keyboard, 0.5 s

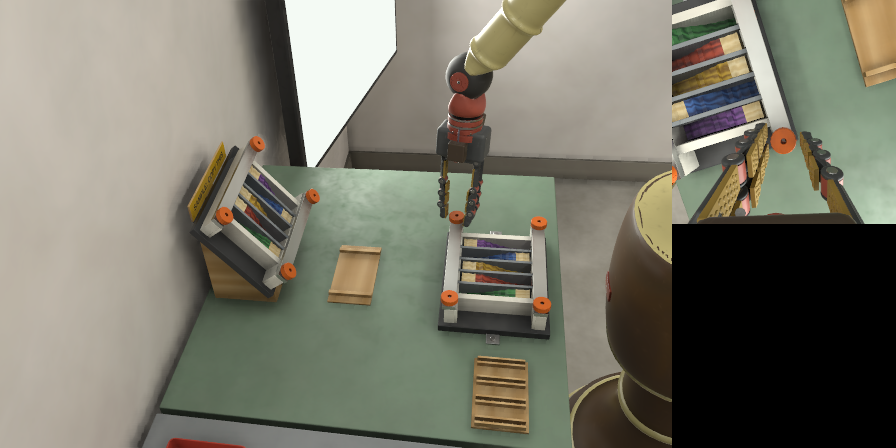R 160 933 1107, -7 99 -15, -90 0 43, 38. Base. Camera 1022, -6 65 76, 100 8 0

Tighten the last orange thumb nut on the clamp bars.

> a1 f3 s2 i7 l3
